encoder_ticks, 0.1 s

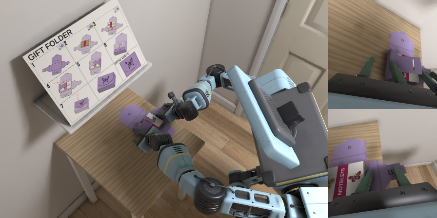R joints 78 50 -55 123 -161 109 85, 534 -345 19, 52 -50 -69, -63 -77 7, 58. L joints 127 -6 -111 62 -96 32 44, 649 -179 44, 45 -53 -72, -61 -77 19, 46. Torso joints 323. Base. Camera 602 549 1311, -5 -57 -82, -100 5 2
2939,2622,1427,3443,215,3289,3012,58,3498,1977,785,2754,960,2412,2553,46,323,0,0,2048

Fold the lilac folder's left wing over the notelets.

2937,2619,1421,3431,221,3288,3004,58,3439,1974,866,2679,1084,2424,2410,46,322,0,0,2048
